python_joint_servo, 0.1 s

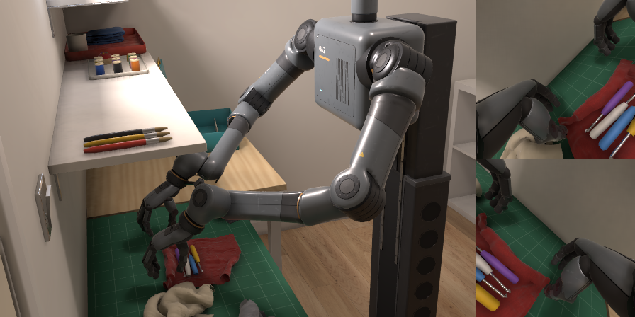R joints 27 40 -58 92 8 -52 64, 598 -140 838, 5 -1 -100, 100 7 5, 41, tips 17 19 124, 26 76 125, 6 76 125, -15 75 121. L joints 31 32 -60 85 11 -48 55, 610 65 838, 7 -2 -100, -96 26 -7, 40, tips 17 -19 124, 26 -75 125, 6 -76 125, -15 -75 121. Torso joints 756. Base. Camera 732 1206 1581, -25 -89 -38, -95 29 -6
right.servo_j([0.473, 0.691, -1.007, 1.597, 0.147, -0.914, 1.110])
right.gripper.move(0.041)
right.move_thumb(0.017, 0.019, 0.124)
right.move_index(0.026, 0.076, 0.125)
right.move_middle(0.006, 0.076, 0.125)
right.move_ring(-0.015, 0.075, 0.121)
left.servo_j([0.549, 0.552, -1.041, 1.491, 0.189, -0.834, 0.956])
left.gripper.move(0.040)
left.move_thumb(0.017, -0.019, 0.124)
left.move_index(0.026, -0.075, 0.125)
left.move_middle(0.006, -0.076, 0.125)
left.move_ring(-0.015, -0.075, 0.121)
torso.move(0.756)
base.move(0.000, 0.000, 0.000)

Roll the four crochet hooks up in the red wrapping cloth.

right.servo_j([0.494, 0.680, -1.014, 1.564, 0.204, -0.913, 1.073])
right.gripper.move(0.036)
right.move_thumb(0.017, 0.023, 0.124)
right.move_index(0.026, 0.074, 0.124)
right.move_middle(0.006, 0.075, 0.125)
right.move_ring(-0.015, 0.073, 0.121)
left.servo_j([0.601, 0.579, -1.085, 1.455, 0.340, -0.752, 0.809])
left.gripper.move(0.036)
left.move_thumb(0.017, -0.022, 0.124)
left.move_index(0.026, -0.073, 0.125)
left.move_middle(0.006, -0.073, 0.125)
left.move_ring(-0.015, -0.073, 0.121)
base.move(0.000, 0.000, -0.001)
